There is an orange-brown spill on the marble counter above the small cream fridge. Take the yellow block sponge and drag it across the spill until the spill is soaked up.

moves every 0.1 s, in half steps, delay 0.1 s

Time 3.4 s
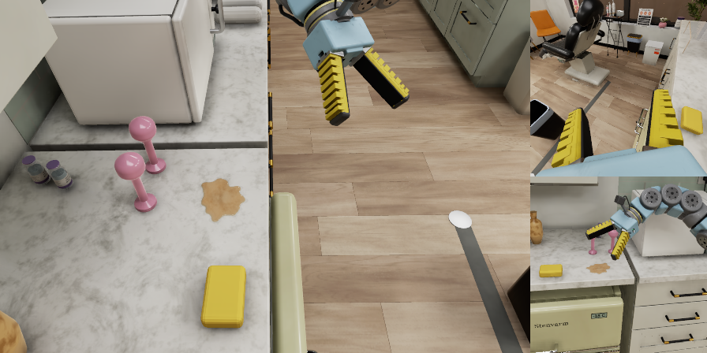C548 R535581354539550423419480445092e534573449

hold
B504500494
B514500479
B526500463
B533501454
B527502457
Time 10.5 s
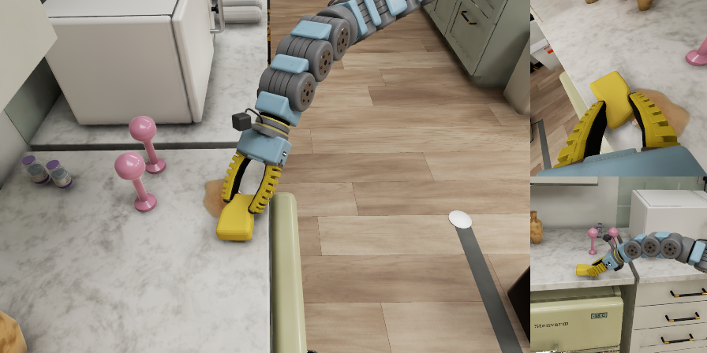C548 R485632356462562432412499548035e542592447

R481506555
R481504559
R481504559
R482504557
R482504557
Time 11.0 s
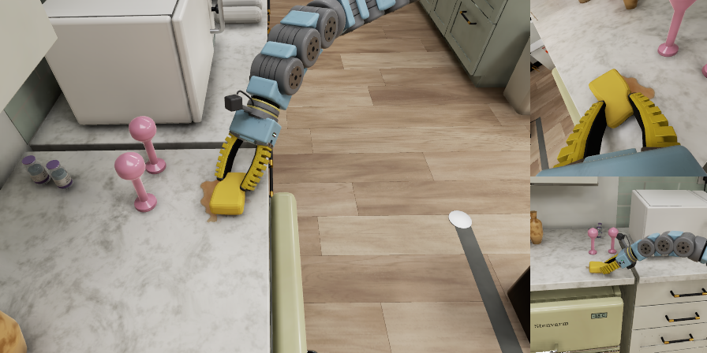C548 R481633369462562432412499548035e539593459

R479502556
R478502552
R468504535
R462504513
R465500489500500500497
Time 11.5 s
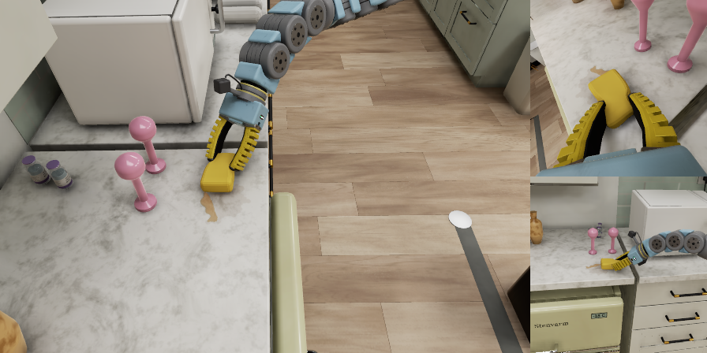C548 R475633381463563431412499547035e537594469

R476500472
R497502454
R513500446
R518500443
R518502443
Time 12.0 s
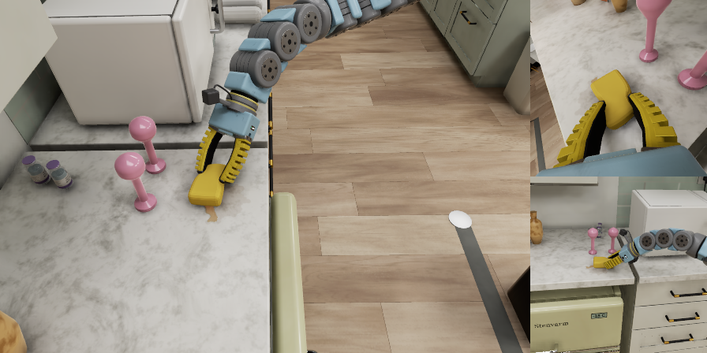C548 R472633371463562431412500547035e535593458

R519502445
R521502444
R519502445
R518498443
R519484441500496500500
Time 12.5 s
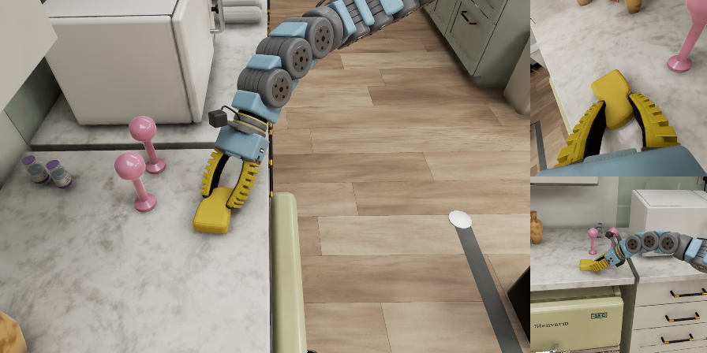C548 R476633356463562431412499548035e539592444

R519470436500490500500
R514468427502484499500
R515476420502478499500
R517486424500474500500
R515502438500476500500
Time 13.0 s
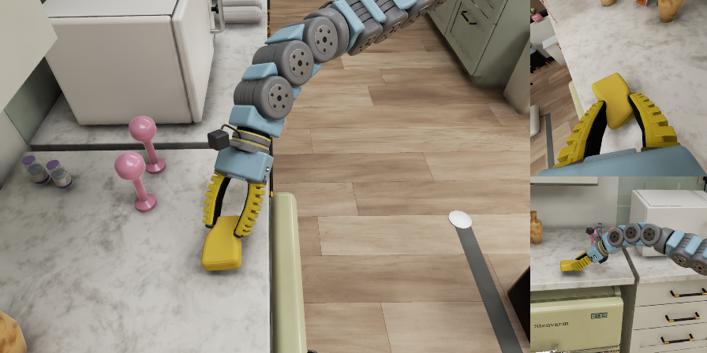C548 R481627336473563427406500534035e539585426

R513510451500484500500
R508518460
R507522469
R506524477
R503518489
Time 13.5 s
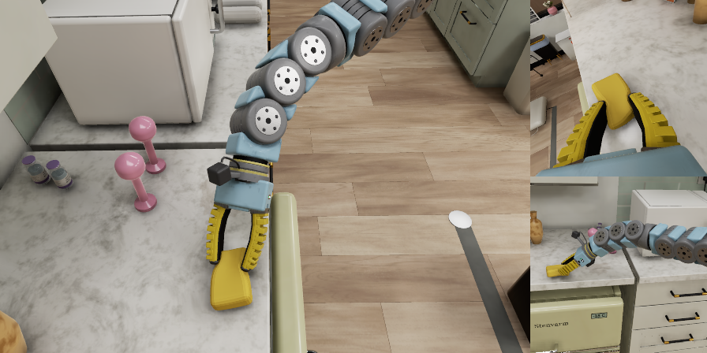C548 R484632323481563425403500525035e536577410

hold
R502502499
hold
R502500499500500500539
hold
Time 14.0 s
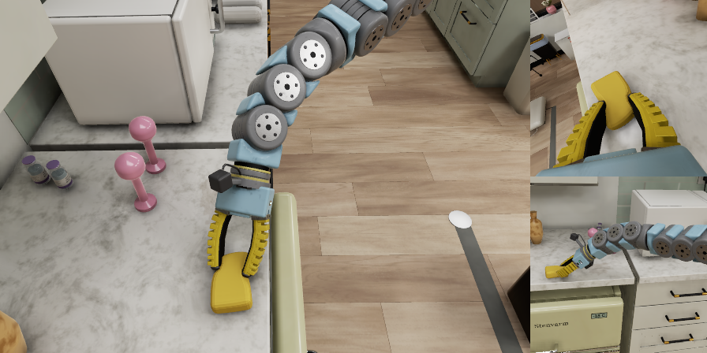C548 R484632323481563425403500525036e536577410

hold
R499500498
hold
hold
R499498503500500500518
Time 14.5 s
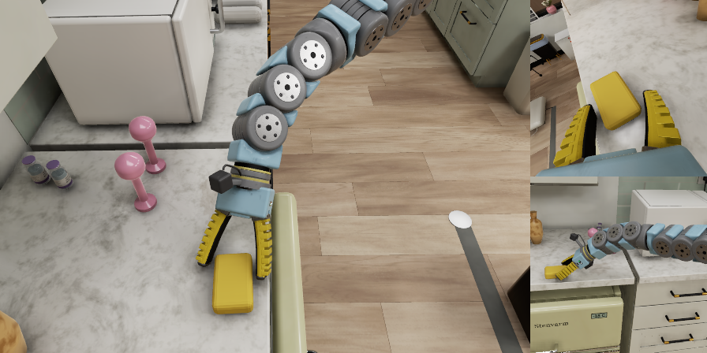C548 R484632322481563425403500525074e536577410

R500478513
R499456528
R501446545500504500500
R501442558502506499500
R507444569502510499500e497512581
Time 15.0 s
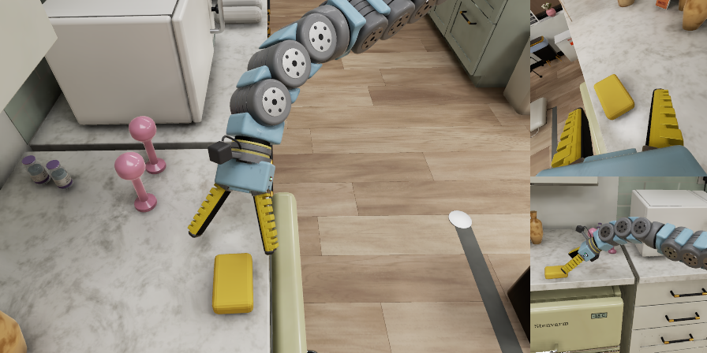C548 R484622330479563425404499527092e538579417

R506448576504514498500
R508458577504514498500
R506462564504512498500
R503474544501508497500
R499490521
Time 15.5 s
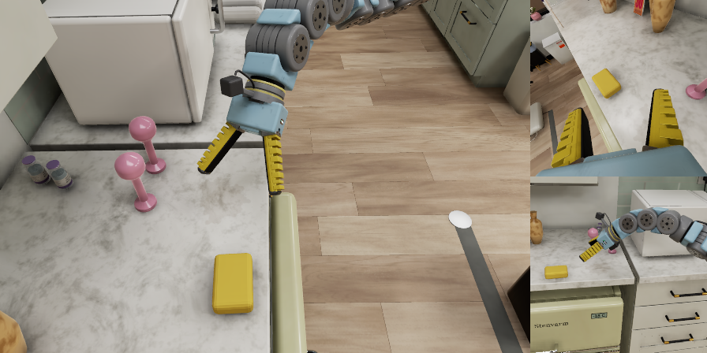C548 R486609349470566431408499539092e537578441

R500498504
hold
hold
hold
hold
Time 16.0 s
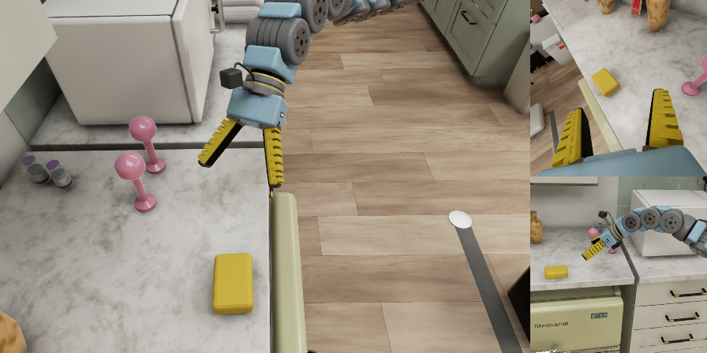C548 R486609350471566430408500539092e537578442

hold
hold
hold
hold
hold
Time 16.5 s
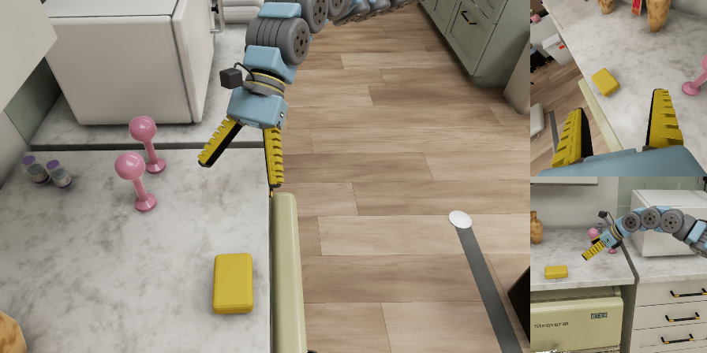C548 R486609350471566430408500539092e537578442

hold
hold
hold
hold
hold
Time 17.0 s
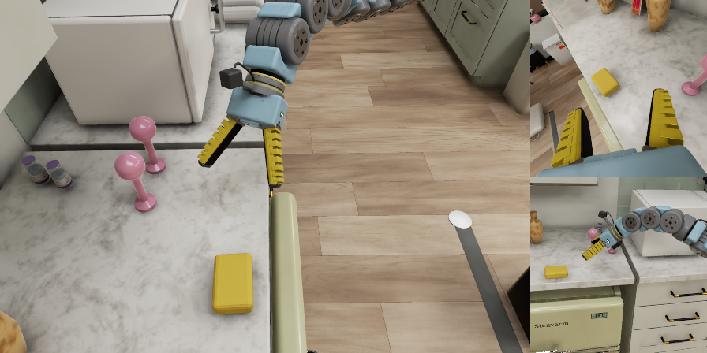C548 R486609350471566430408500539092e537578442

done
